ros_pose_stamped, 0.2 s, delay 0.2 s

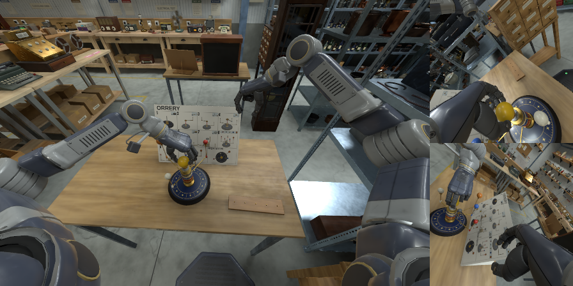R 580 -98 1173, 0 0 -100, 45 89 0, 38, tips 15 20 124, 24 73 125, 6 73 125, -10 40 66, -21 39 60. L 435 138 1042, 2 0 -100, 1 100 0, 37, tips 14 -19 124, 23 -70 125, 6 -71 124, -10 -43 56, -22 -42 51. Base. Camera 109 4 1484, 69 3 -72, 4 -100 0
right_pose: {position: {x: 0.5799, y: -0.0983, z: 1.1731}, orientation: {x: 0.233, y: 0.972, z: -0.001, w: 0.002}}
right_gripper: {position: 0.0377}
right_thumb: {thumb_x: 0.0148, thumb_y: 0.0201, thumb_z: 0.1243}
right_index: {index_x: 0.0238, index_y: 0.0728, index_z: 0.1254}
right_middle: {middle_x: 0.0058, middle_y: 0.0728, middle_z: 0.1252}
right_ring: {ring_x: -0.0100, ring_y: 0.0400, ring_z: 0.0663}
right_little: {little_x: -0.0211, little_y: 0.0387, little_z: 0.0597}
left_pose: {position: {x: 0.4350, y: 0.1378, z: 1.0418}, orientation: {x: 0.003, y: 1.000, z: 0.000, w: 0.008}}
left_gripper: {position: 0.0368}
left_thumb: {thumb_x: 0.0140, thumb_y: -0.0188, thumb_z: 0.1240}
left_index: {index_x: 0.0234, index_y: -0.0705, index_z: 0.1246}
left_middle: {middle_x: 0.0058, middle_y: -0.0707, middle_z: 0.1244}
left_ring: {ring_x: -0.0103, ring_y: -0.0426, ring_z: 0.0562}
left_little: {little_x: -0.0219, little_y: -0.0418, little_z: 0.0509}
base: {forward: 0.0000, left: 0.0000, turn_left: 0.000}

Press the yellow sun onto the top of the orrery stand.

right_pose: {position: {x: 0.5828, y: -0.0986, z: 1.1722}, orientation: {x: 0.233, y: 0.972, z: -0.001, w: 0.001}}
right_thumb: {thumb_x: 0.0149, thumb_y: 0.0193, thumb_z: 0.1243}
right_index: {index_x: 0.0238, index_y: 0.0728, index_z: 0.1253}
right_middle: {middle_x: 0.0058, middle_y: 0.0727, middle_z: 0.1252}
right_ring: {ring_x: -0.0100, ring_y: 0.0400, ring_z: 0.0662}
right_little: {little_x: -0.0207, little_y: 0.0386, little_z: 0.0597}
left_pose: {position: {x: 0.4365, y: 0.1380, z: 1.0362}, orientation: {x: 0.005, y: 1.000, z: 0.000, w: 0.003}}
left_gripper: {position: 0.0370}
left_thumb: {thumb_x: 0.0140, thumb_y: -0.0176, thumb_z: 0.1240}
left_index: {index_x: 0.0234, index_y: -0.0726, index_z: 0.1247}
left_middle: {middle_x: 0.0058, middle_y: -0.0718, middle_z: 0.1244}
left_ring: {ring_x: -0.0106, ring_y: -0.0421, ring_z: 0.0560}
left_little: {little_x: -0.0212, little_y: -0.0410, little_z: 0.0516}
base: {forward: 0.0000, left: -0.0001, turn_left: 0.000}
